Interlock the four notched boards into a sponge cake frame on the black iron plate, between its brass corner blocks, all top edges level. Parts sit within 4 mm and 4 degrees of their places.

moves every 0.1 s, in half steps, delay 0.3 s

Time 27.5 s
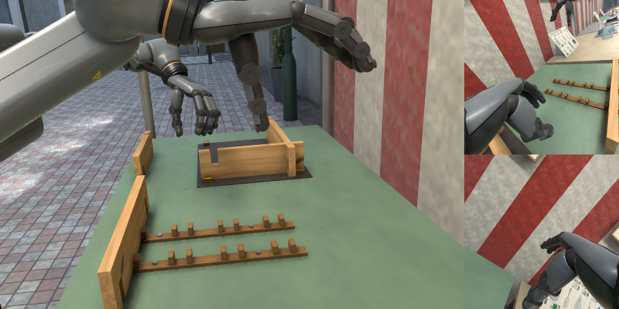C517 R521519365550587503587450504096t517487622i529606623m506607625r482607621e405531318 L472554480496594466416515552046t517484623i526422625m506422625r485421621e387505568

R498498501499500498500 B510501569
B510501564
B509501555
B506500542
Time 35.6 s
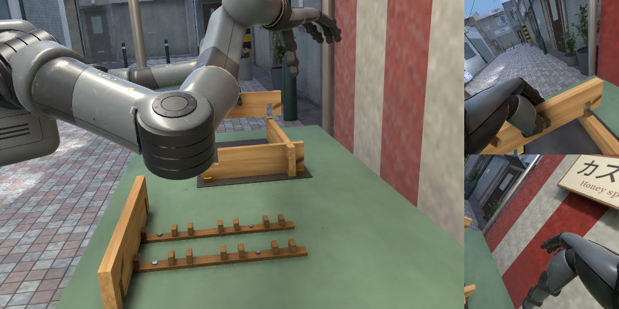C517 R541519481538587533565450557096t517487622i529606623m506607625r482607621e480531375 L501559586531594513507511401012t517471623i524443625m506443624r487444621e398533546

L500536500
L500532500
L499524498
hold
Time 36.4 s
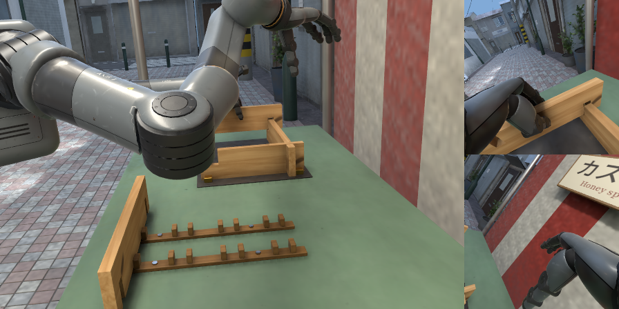C517 R541519481538587533565450557096t517487622i529606623m506607625r482607621e480531375 L501570585533594513506511401012t517471623i524443625m506443624r487444621e396539545

L498508501498500501500
L498510501
L500510500
L499518498
L499526498
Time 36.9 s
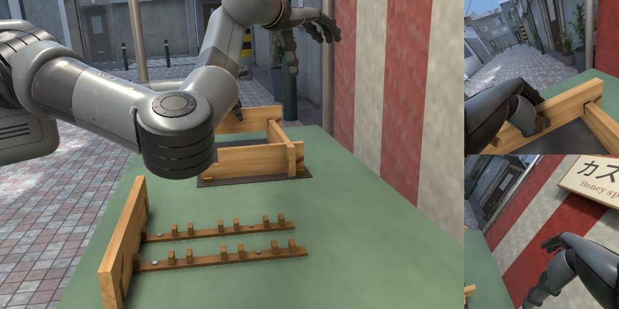C517 R541519481538587533565450557096t517487622i529606623m506607625r482607621e480531375 L501571586533594512506511401012t517471623i524443625m506443624r487444621e396539545

L500530500i498520491r500507496
L500532500e497506499
L499528498
L498522501
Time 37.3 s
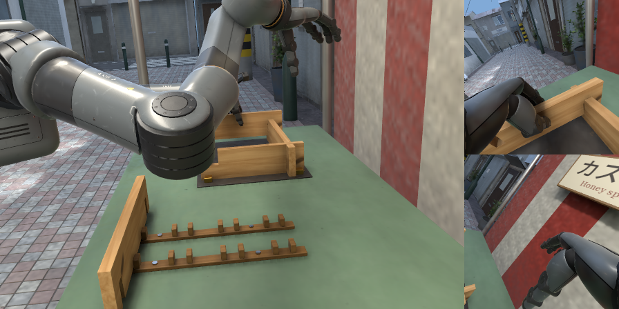C517 R541519481538587533565450557096t517487622i529606623m506607625r482607621e480531375 L501576586533594512506511401012t517471623i524443625m506443624r487444621e396541544

L497512499r500506497
hold
hold
hold
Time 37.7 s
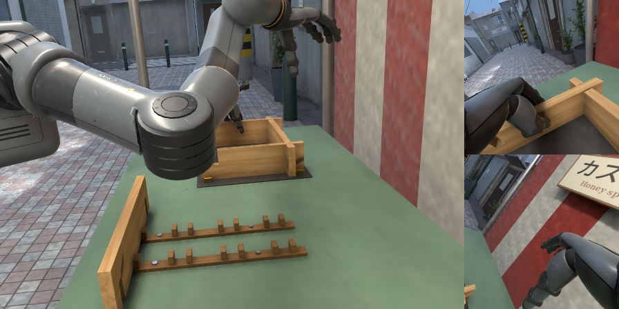C517 R541519481538587533565450557096t517487622i529606623m506607625r482607621e480531375 L501582586533594512506511401012t517471623i524443625m506443624r487444620e396542543

L500500500
Lt502474491i499516494m500504498r500504498
Lt501491498i500505499m500502500r500501499
Lt500501500i500499500m500499500r500499500
Lt500501500m500499500r500499500
L500500500t500501499i500498499m500498499r500498500
L500498500t500501500i500498500m500497500r500498500
L500494500t500504500i501493500m500493500r499493500
L500476500t499509500i501487500m500488501r499490500
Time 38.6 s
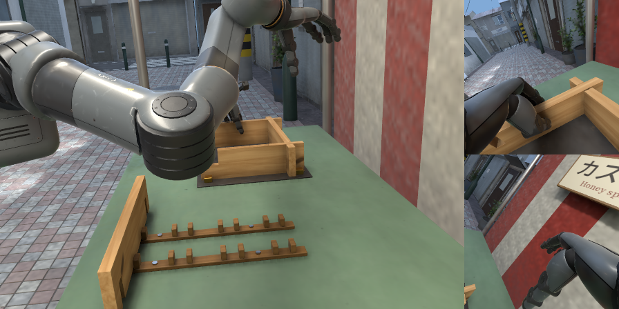C517 R540519481538586533565450557096t517487622i529606623m506607625r482607621e480531375 L501582586533594512506511401016t518473623i525441625m506441624r486442621e396542543

L499454498500502500500t499513500i502484499m500485500r499485500
L498434481503510501500t500508500m500488500r499486501
L494428459507520501500t500503500
L489444433511526504500i500498500e471502522
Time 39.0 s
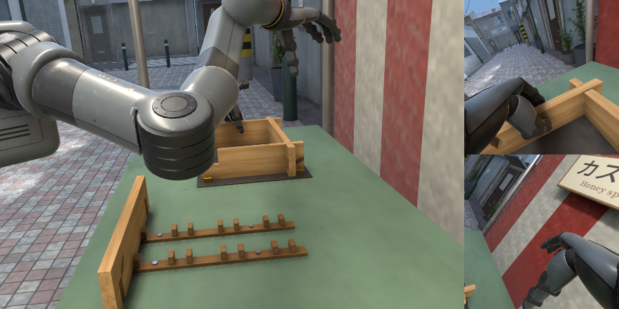C517 R541519481538587533565450557096t517487622i529606623m506607625r482607621e480531375 L501580585533594512505511401027t517478623i525434625m506434624r486436620e396542544

L485466410510530507500r500499500e471508518
L486480398510534507500e475512512
L486488394511534506500e478514506
L486490394511534506500e484512503
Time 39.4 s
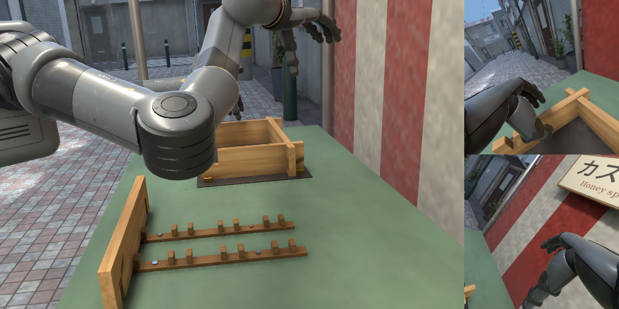C517 R541519481538587533565450557096t517487622i529606623m506607625r482607621e480531375 L500566577533594512493516402046t517485623i526422624m506422624r485422621e391541548

L484490395510534507500e490508502
L484490395510534507500
L485488397511534506500
L487488396511534506500
